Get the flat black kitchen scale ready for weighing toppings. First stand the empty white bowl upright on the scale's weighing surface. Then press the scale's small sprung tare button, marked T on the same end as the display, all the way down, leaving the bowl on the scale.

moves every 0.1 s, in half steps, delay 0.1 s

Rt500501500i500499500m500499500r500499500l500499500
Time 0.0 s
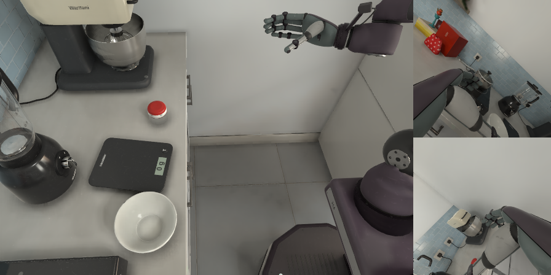C554 R552602413404515476477504597114t515476637i521609641m504609641r487610636l472611618e649549335 L514616250441520578580497560114t515524637i521391641m504391641r487390636l472389618e637552214

R488504503498500498500t500511502i500488500m500488500r500488500l501490503
R467512507491502493500t500512502l501488502
R437524510487504489500t500516501i500489500m500488500r500488500l500486501
R410532509480506484500t500514500i500488500m500488500r500488500l500489500
R394538502478508482500t500512500i500488500m500488500r500488500l500489500
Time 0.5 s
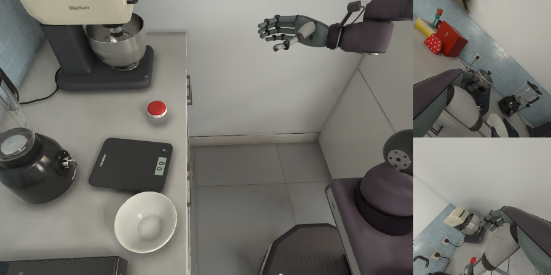C554 R543606415405519477478511597083t515495640i521593641m504593641r488593636l473593621e647548340 L514616250441520578580497560114t515524637i521391641m504391641r487390636l472389618e637552214

R385538491478510480500t500512500i500488500m500488500r500488500l500488500 L502498500
R381538477480510480500t500511500i500488500m500488500r500488500l500489500 L502498500
R382534465480510480500t500510500i500488500m500488500r500488500l500489500
R400530459482510484500i500488500m500488500r500488500l500488500
R424518463487508487500t500504500i500488500m500488500r500488500l500489500e481506552
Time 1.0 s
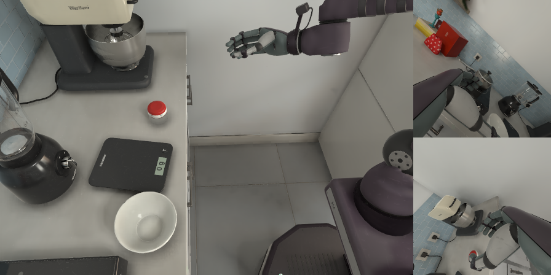C554 R517615409407530479488530595044t515512640i521570641m504571641r487571636l473572621e639548354 L514616250441520578580497560114t515524637i521391641m504391641r487390636l472389618e637552214

R447512467491506491500t500504500i500495500m500495500r500495500l500495500e495510557
R455506470495506492500t500505500i500495500m500495500r500495500l500497500e499510552
R461510472495506492500t500507500
R454512462493504491500t500502499i500494499m500496499
R438516442489506489500t500502500i500499500m500499500
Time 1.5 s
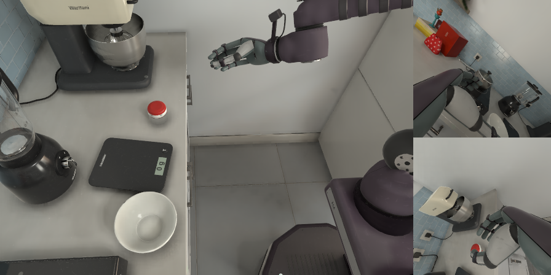C554 R508618403408534481494535594029t515519639i521563641m504563640r488564636l473567621e637549363 L514616250441520578580497560114t515524637i521391641m504391641r487390636l472389618e637552214

R426518419487508487500t500505499i500498499m500498499
R422520401487510485500t500502500i500502500m500501500
R429518392489510485500
R437516386491510485500
R448516380491510485500
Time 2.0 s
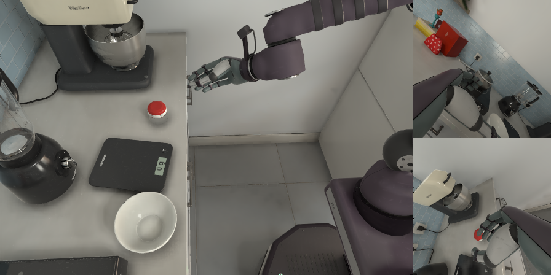C554 R492623381411543484505544590028t515521639i521563640m504564640r488564636l473567621e623552371 L513616250441520578580497560114t515524637i521391641m504391641r487390636l472389618e637552214

R458516375491510485500
R468514373491510485500
R476514372493510487500
R484516371495510486500
R492520370497510486500
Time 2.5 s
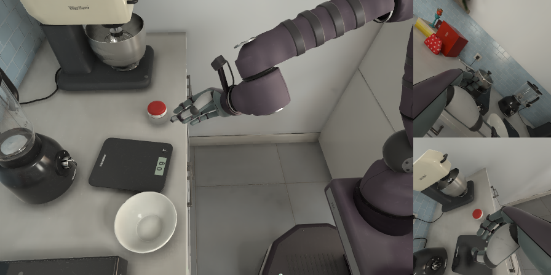C554 R486627354415552488517547586028t515520639i521563640m504564640r488564636l473567621e606556374 L513616250441520578580497560114t515524637i521391641m504391641r487390636l472389618e637552214

R499526369497510486500
R504532373499508486500
R507542381499508488500
R504556399501506490500
R499562424501506494500
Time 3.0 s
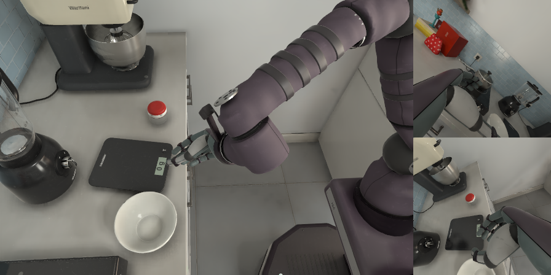C554 R487636330420559493527546585028t515520639i521563640m504564640r488564636l473567621e587562368 L514616250441520578580497560114t515524637i521391641m504391641r487390636l472389618e637552214

R495560452
R494544475
R497526490
hold
hold
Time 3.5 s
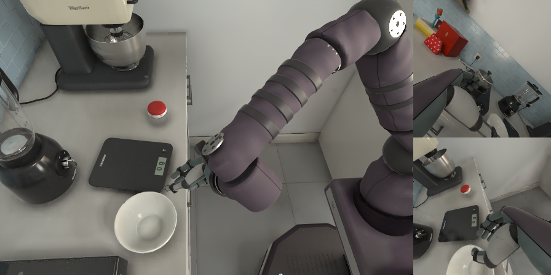C554 R485644325420560494528545585028t515520639i521563640m504564640r488564636l473567621e579566364 L514616250441520578580497560114t515524637i521391641m504391641r487390636l472389618e637552214

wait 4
R504496502
hold
hold
hold
R492518501
R478540500
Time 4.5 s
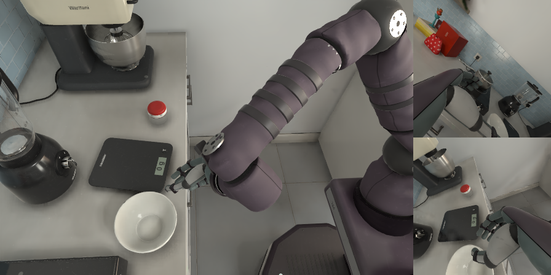C554 R485644325420560494528545585028t515520639i521563640m504564640r488564636l473567621e579566364 L514616250441520578580497560114t515524637i521391641m504391641r487390636l472389618e637552214

R464564499
R456576498
R458574498
R466564499t500504500i500496500m500496500r500496500l500496500
R476546498t500506500i500497500m500499500e464536497
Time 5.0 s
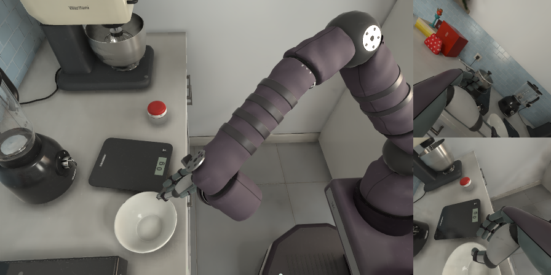C554 R477659325420560494528545585026t515521639i521563640m504563640r487563636l473566621e568574362 L513616250441520578580497560114t515524637i521391641m504391641r487390636l472389618e637552214

R484532500t500503500i500497500m500497500e474528500
R490518501t500507499i500496499e484518502
Rt500499500i500499500e494508499
Rt500505499i500497499
Rt500502501i500497501m500496500r500495500l500495500
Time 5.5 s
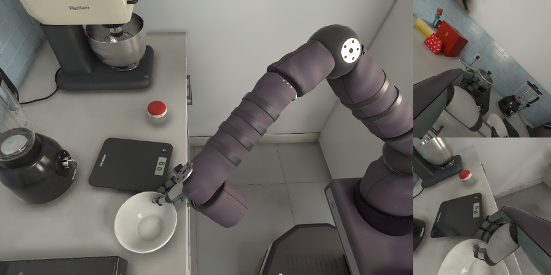C554 R474663325420560494528545585017t515527639i521558640m504560640r488560636l473563621e565578362 L514616250441520578580497560114t515524637i521391641m504391641r487390636l472389618e638552214

Rt500502501
Rt500502501i500497501m500495500r500495500l500495500
Rt500503500i500495500m500495500r500495500l500495500
Rt500504500i500494500m500495500r500495500l500495500
Rt499499500i500494500m500495500r500495500l500495500
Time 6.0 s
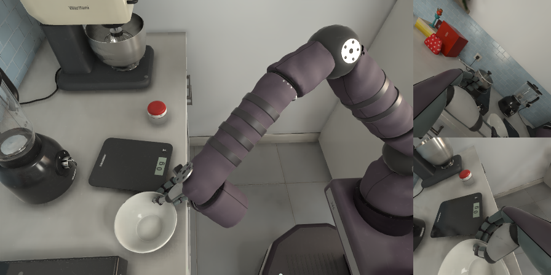C554 R474663325420560494528545585007t515531640i521552641m504553640r487552636l473555621e565578362 L514616250441520578580497560114t515524637i521391641m504391641r487390636l472389618e638552214

Ri500500499m500495500r500495500l500495500
Rm500495500l500496500
Rt500507498i499495498m500499499r500495500l500495500
Rt501515496i499490497m500498498r500499500l500499500
Rt502518494i499489496m500497497r501497498l500498500
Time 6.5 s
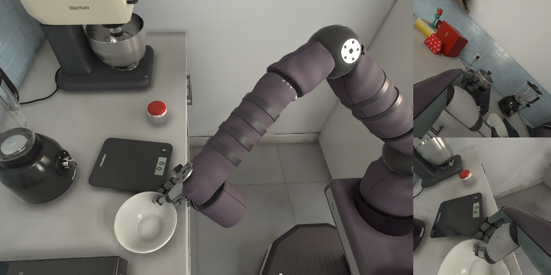C554 R474663325420560494528545585003t515531639i521549640m504549641r487546637l473548621e565578362 L513616250441520578580497560114t515524637i521391641m504391641r487390636l472389618e638552214

Rt502520493i499489495m500496497r501496498
Rt503522493i498488495m501495497r501496498
Rt503524491i498486494m501494497
Rt504526490i498485493
Rm500493496
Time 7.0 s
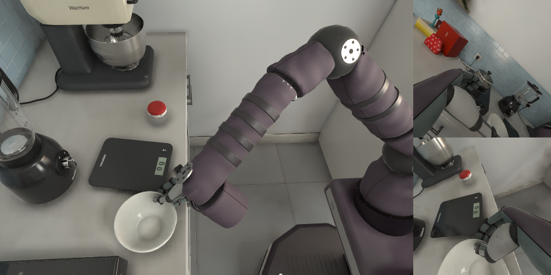C554 R474663325420560494528545585000t514533639i522548640m504549640r488546636l473547621e565578361 L514616250441520578580497560114t515524637i521391641m504391641r487390636l472389618e638552214

hold
R502488500
R502472500
R499448506498498500500
R494426519498494500500
R480424542498490502500
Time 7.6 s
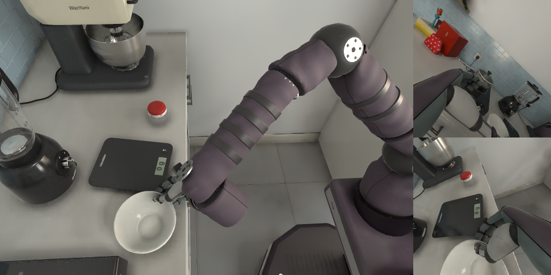C554 R474657325421560493527545585000t513533639i522547640m504549640r487547637l473547621e568575363 L513616250441520578580497560114t515524637i521391641m504391641r487390636l472389618e638552214

R465442572498484504500
R451466595498480504500
R444482608500478504500
R442490612501478506500
R443494614501478506500
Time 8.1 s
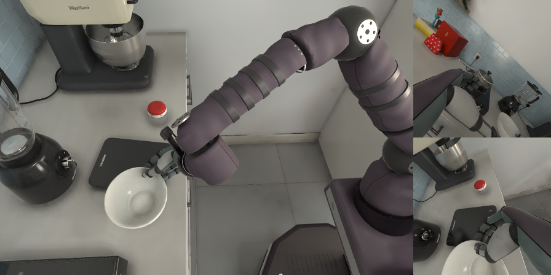C554 R465650341421559484516545588000t513533639i522547640m504549640r487547637l473547621e574573373 L513616250441520578580497560114t515524637i521391641m504391641r487390636l472389618e638552214

R443496614499478506500
R441496614498480504500t506527489i496485492m501494497
R444496608498482504500
R449500599
R460504580
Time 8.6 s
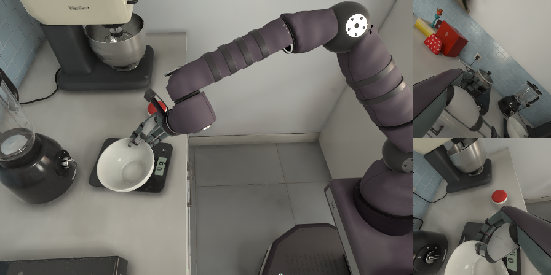C554 R452649363423557472502545589001t512533639i519548641m504549640r487547636l473547621e575579383 L513616250441520578580497560114t515524637i521391641m504391641r487390636l472389618e638552214

R471512557498498502500
R483514534
Rt509527489i500483491r501497499
R499502506
hold
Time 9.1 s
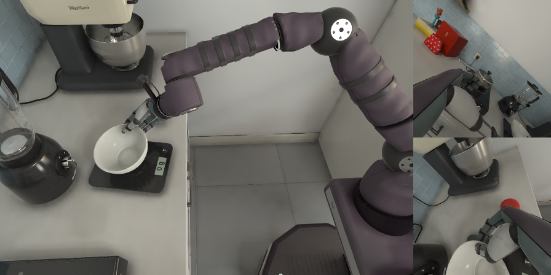C554 R446652373423556471500545589001t512533639i520548641m504549640r488547636l473547621e574583386 L513616250441520578580497560114t515524637i521391641m504391641r487390636l472389618e638552214

hold
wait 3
R504496498
R504496496
hold
hold
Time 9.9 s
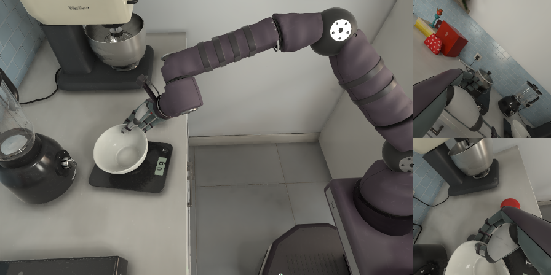C554 R446652373423556471500545589001t513533639i520548641m504549640r488548637l473547621e573583386 L513616250441520578580497560114t515524637i521391641m504391641r487390636l472389618e638552214

Rt510527489r500496498
R502496500
hold
R502498500496500500500
R502510502491500507500
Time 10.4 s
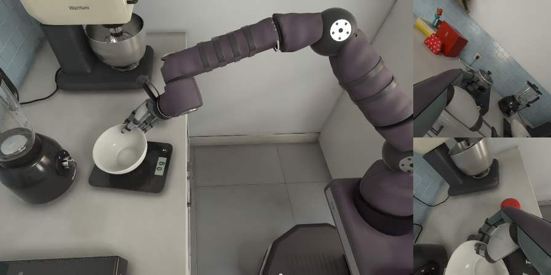C554 R446652373423556471500545589001t513533639i520548641m504549640r487547636l473547621e573583386 L513616250441520578580497560114t515524637i521391641m504391641r487390636l472389618e638552214

R500522504483500512500
R500528504481498514500
R500524504483498512500
R502518502
R502512500
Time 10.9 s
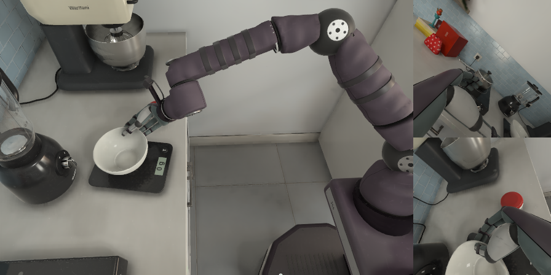C554 R445657373419547465495554584001t513533639i520548641m504549640r487547636l473547621e574585389 L513616250441520578580497560114t515524637i521391641m504391641r487390636l472389618e638552214

hold
R502502500
hold
hold
R502498500500500500500t508521492i499487493m500496498r500498499
Rt503507498i500495498m500499499r500499500
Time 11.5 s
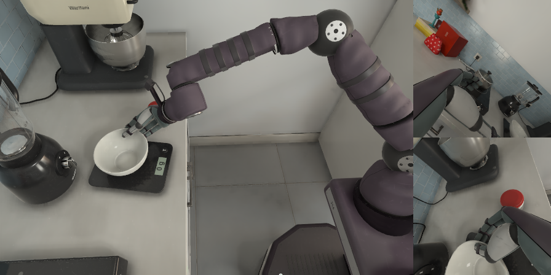C554 R445658373419547465495554584001t513533639i520548641m504549640r487547636l473547621e574585389 L513616250441520578580497560114t515524637i521391641m504391641r487390636l472389618e638552214

Rt500499500i500501500m500501500r500501500l500501500
Rt500497500i499504500m500503500r500503500l500504500
Rt500495500i500506500m500505500r500504500l500506500
Rt502492500i500510500m500508499r501507499l500513500
Rt502495500i501509500m500507499r501509499
